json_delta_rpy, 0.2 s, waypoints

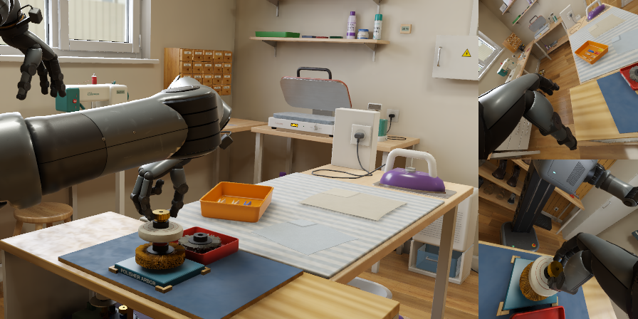R 580 -226 977, 0 2 -100, -69 72 2, 32, tips 16 20 123, 26 69 124, 6 68 124, -13 40 66. L 617 75 1192, 0 0 -100, -100 0 0, 96, tips 17 13 122, 29 -106 123, 6 -107 125, -18 -107 121. Camera -351 -668 1291, 94 29 -19, 30 -95 4

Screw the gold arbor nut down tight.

{"right": {"position": {"x": -0.5, "y": -1.2, "z": 0.1}, "rotation": {"roll": -0.7, "pitch": -0.1, "yaw": 3.5}, "grip": 0.33, "thumb": {"thumb_x": 0.0, "thumb_y": -0.3, "thumb_z": 0.0}, "index": {"index_x": 0.0, "index_y": 1.2, "index_z": 0.0}, "middle": {"middle_x": 0.0, "middle_y": -4.6, "middle_z": 0.0}, "ring": {"ring_x": -0.2, "ring_y": 0.3, "ring_z": -0.1}}, "left": {"position": {"x": -0.7, "y": -0.3, "z": 0.5}}}
